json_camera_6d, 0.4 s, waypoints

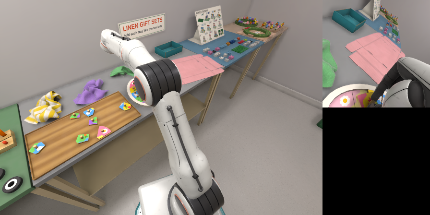R -119 -204 859, 4 65 76, 82 -46 35, 0, tips 22 53 176, 23 82 178, 9 64 89, -14 60 80, -31 60 72. Base. Camera 583, 0 -68 -74
{"arm": {"position": [-0.119, -0.204, 0.859], "rotation": [-0.577, -0.608, 0.545, 0.815, -0.461, 0.350], "gripper": 0.000, "thumb": [0.022, 0.053, 0.176], "index": [0.023, 0.082, 0.178], "middle": [0.009, 0.064, 0.089], "ring": [-0.014, 0.060, 0.080], "little": [-0.031, 0.060, 0.072]}, "base": [0.000, 0.000, 0.000]}

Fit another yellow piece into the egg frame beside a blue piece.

{"arm": {"position": [-0.102, -0.208, 0.894], "rotation": [-0.396, -0.678, 0.619, 0.916, -0.334, 0.221], "gripper": 0.000, "thumb": [0.022, 0.062, 0.173], "index": [0.024, 0.073, 0.175], "middle": [0.009, 0.064, 0.089], "ring": [-0.015, 0.061, 0.079], "little": [-0.031, 0.060, 0.072]}, "base": [0.000, 0.000, 0.000]}
